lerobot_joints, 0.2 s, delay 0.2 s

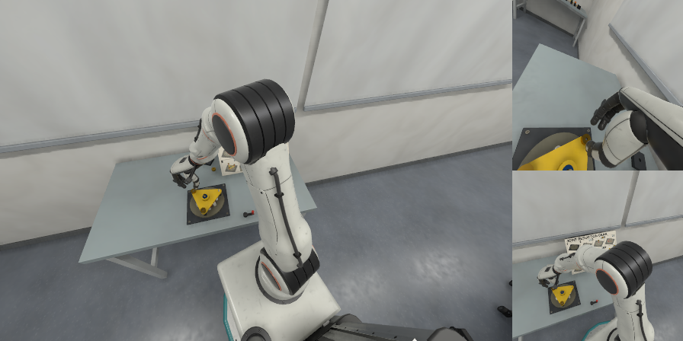R joints -9 18 120 -109 -26 95, 581 184 116, -1 0 -100, 71 70 0, 35, tips 21 39 176, 34 94 178, 9 95 178, -14 57 94, -30 56 84. Torso joints 542. Camera 9 121 804, 56 -30 -77, -47 -88 0
{"j1.pos": -9.4, "j2.pos": 17.7, "j3.pos": 120.5, "j4.pos": -109.0, "j5.pos": -26.4, "j6.pos": 95.2, "grip.pos": 25, "thumb_x.pos": 21.3, "thumb_y.pos": 38.5, "thumb_z.pos": 176.3, "index_x.pos": 33.8, "index_y.pos": 94.3, "index_z.pos": 178.3, "middle_x.pos": 8.6, "middle_y.pos": 94.5, "middle_z.pos": 177.6, "ring_x.pos": -13.9, "ring_y.pos": 56.9, "ring_z.pos": 93.7, "little_x.pos": -30.2, "little_y.pos": 55.8, "little_z.pos": 84.1, "t1.pos": 542.1}

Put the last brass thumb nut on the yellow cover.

{"j1.pos": -9.9, "j2.pos": 19.5, "j3.pos": 118.2, "j4.pos": -107.2, "j5.pos": -20.1, "j6.pos": 95.0, "grip.pos": 25, "thumb_x.pos": 21.5, "thumb_y.pos": 38.7, "thumb_z.pos": 176.3, "index_x.pos": 33.8, "index_y.pos": 94.2, "index_z.pos": 178.3, "middle_x.pos": 8.5, "middle_y.pos": 94.4, "middle_z.pos": 177.5, "ring_x.pos": -13.9, "ring_y.pos": 56.4, "ring_z.pos": 93.5, "little_x.pos": -29.7, "little_y.pos": 55.8, "little_z.pos": 84.3, "t1.pos": 542.1}
